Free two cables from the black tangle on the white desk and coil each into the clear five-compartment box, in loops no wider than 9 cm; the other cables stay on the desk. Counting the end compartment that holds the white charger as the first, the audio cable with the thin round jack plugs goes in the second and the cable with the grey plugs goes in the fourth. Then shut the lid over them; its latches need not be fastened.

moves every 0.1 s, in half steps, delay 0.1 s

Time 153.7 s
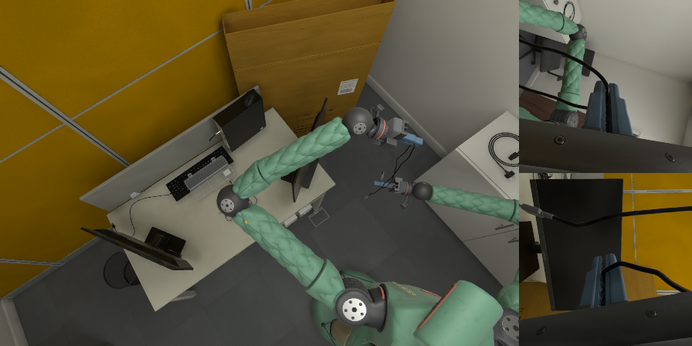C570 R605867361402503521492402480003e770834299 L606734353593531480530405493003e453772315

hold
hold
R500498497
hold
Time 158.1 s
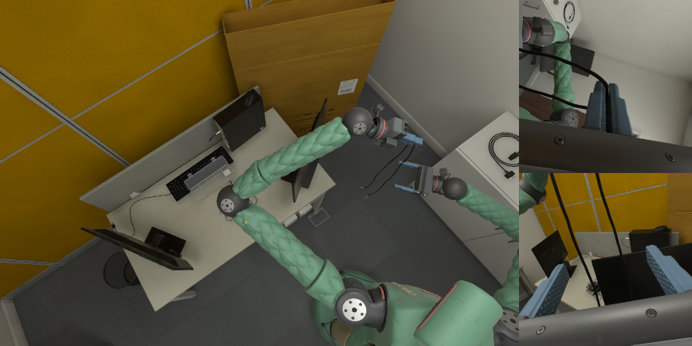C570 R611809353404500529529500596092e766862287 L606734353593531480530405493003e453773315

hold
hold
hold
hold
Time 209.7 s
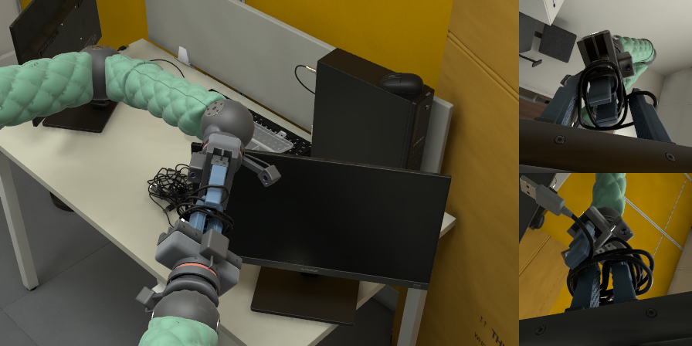C540 R483695464509497600423437505015e461636299 L483695455491504400518402495059e414728605

R497496509502500492500
R496496512
R497498514499500498500
R499498513
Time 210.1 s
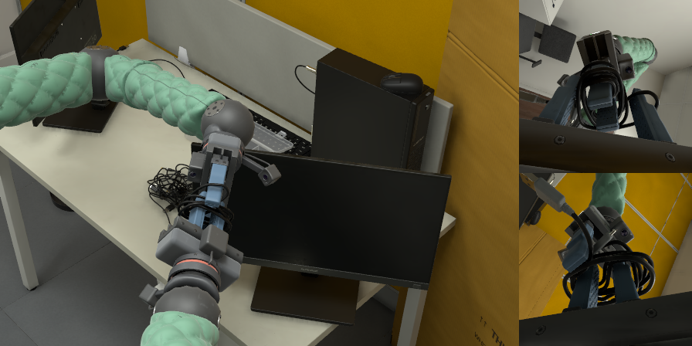C540 R483695466509496600420440505018e462635302 L483695455491503400517402495064e414728605

R499496510
R498496508
R497496507
R496496505
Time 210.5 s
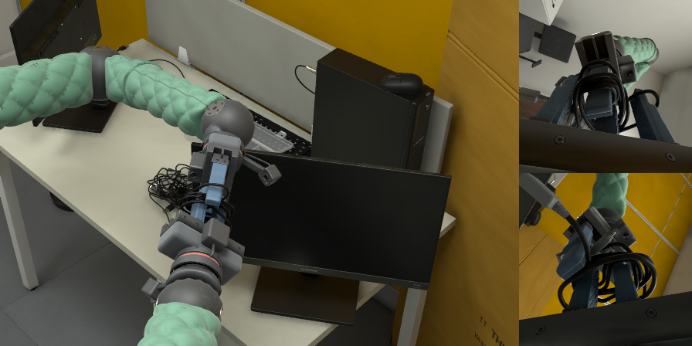C540 R484695469509497600420440505017e464635305 L483695455491503400517402495063e414728605

R497496502
hold
hold
hold
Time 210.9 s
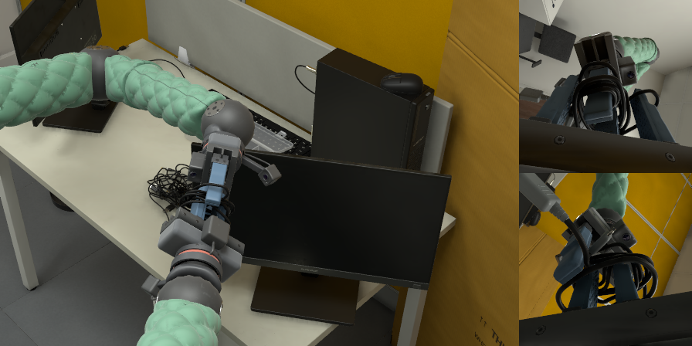C540 R483695470509497600420440505017e464635306 L483695455491503400517402495063e414728605

hold
hold
hold
hold
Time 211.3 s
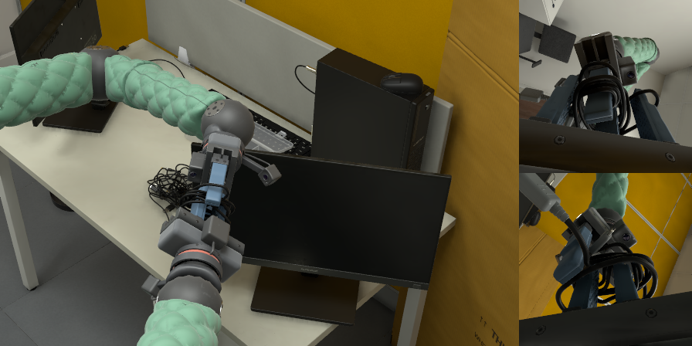C540 R484695470509497600420440505017e464635306 L483695455491503400517402495063e414728605

hold
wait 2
R497496499500500500497 L495498496501500502490
R497496499501500502495 L495498496501500502490
L497496495500500500490
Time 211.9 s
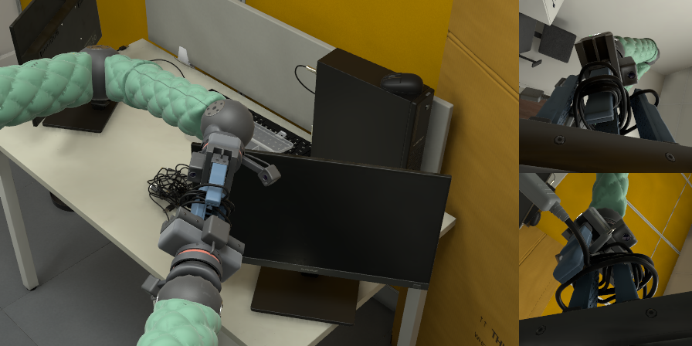C540 R484694470509496600420440505012e464635306 L483695455491504400518402495060e414728605

L498496497500500500490
L498498497500500500494
hold
hold
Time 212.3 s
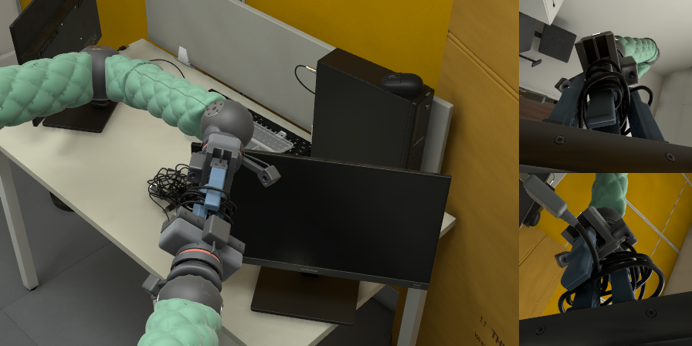C540 R484694470509496600420440505012e464635306 L483695455491503400518402495048e414728605

hold
R495496496
hold
R494496494501500504500
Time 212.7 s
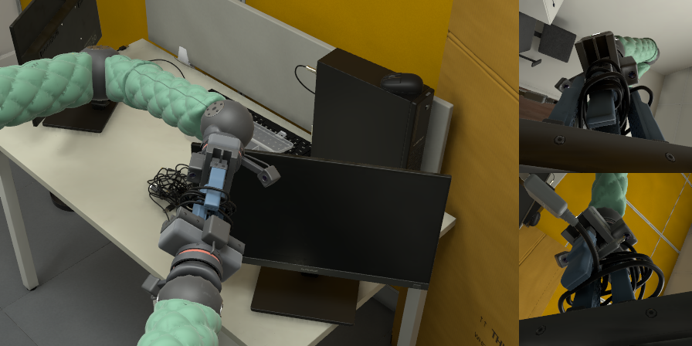C540 R484694470509496600420440505012e464635306 L483695455491503400518402495048e414728605

R493496490
R492496488501500497500
R493496490501500490500e501500502
R493498490501500497500 L497496499
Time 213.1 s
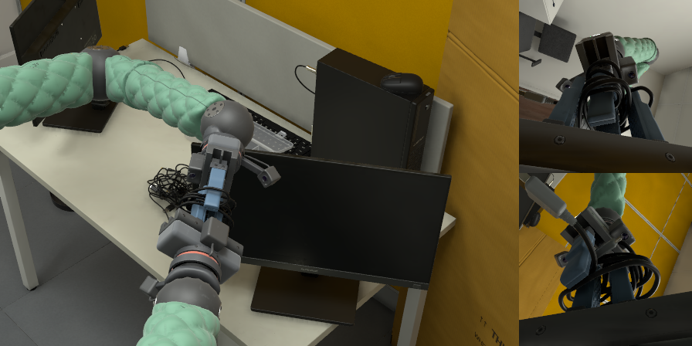C540 R483694469509496600420440505012e464635304 L483695454491503400518402495048e414728605

R493498490500500507500
R495498489499500503500
R497498488500500493500
R497498488501500497500
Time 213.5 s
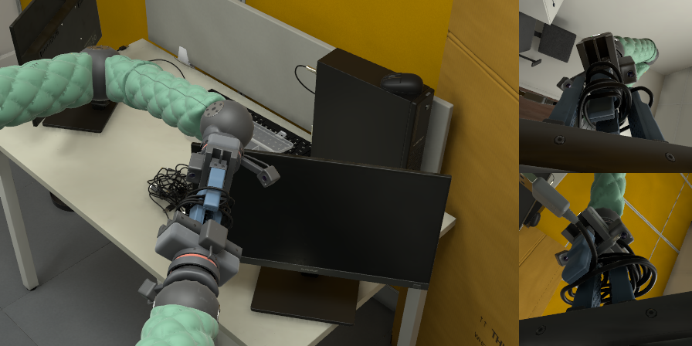C540 R483694468509496600420440505012e463635304 L483695455491503400518402495048e414728605

R495498489501500509500
R496498491500500507500
R496498491499502498500
R495498492499502496500
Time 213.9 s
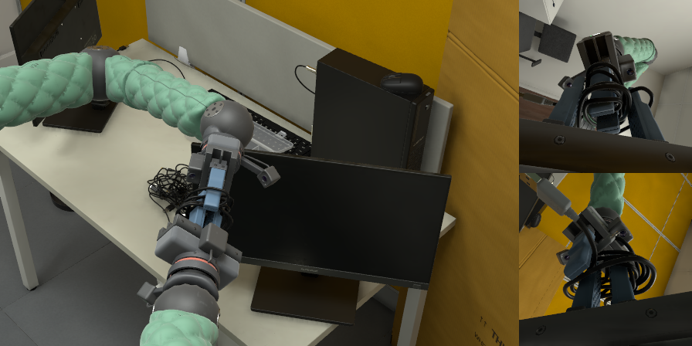C540 R483694466509496600421439505012e462635301 L483695454491503400518402495048e414728605

R496498493501500497500
hold
R498498497
hold
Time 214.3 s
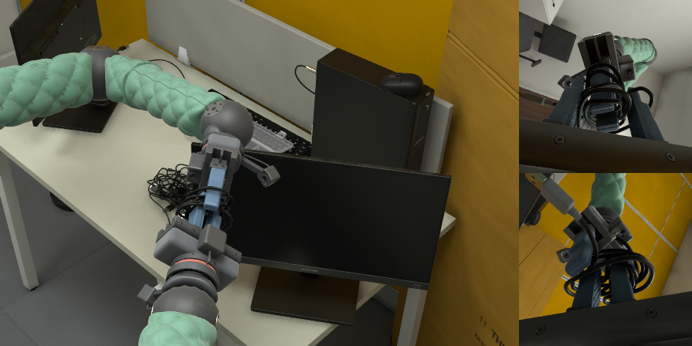C540 R483694466509496600420440505012e462636301 L483695455491503400518402495048e414728605

R497498495499500503500
R496498491500500507500 L500496500
R495498489499502503500e500502500
R494500487499502491500e500500500
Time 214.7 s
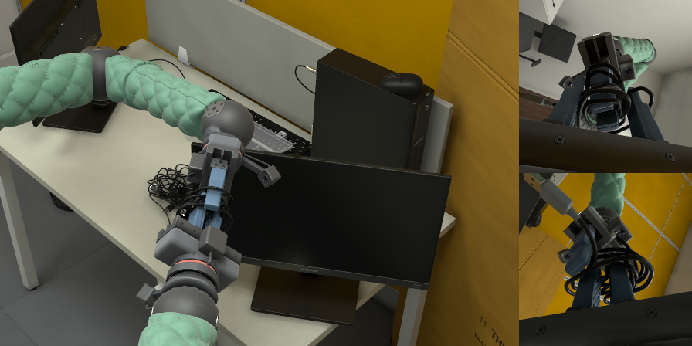C540 R483694465509496599421438505012e461636300 L483695455491503400518402495048e414728605

R494498487498500494500e499502498
R497498488500500507500e500510493
R498498489502500506500e502510496
R496498491500500493500
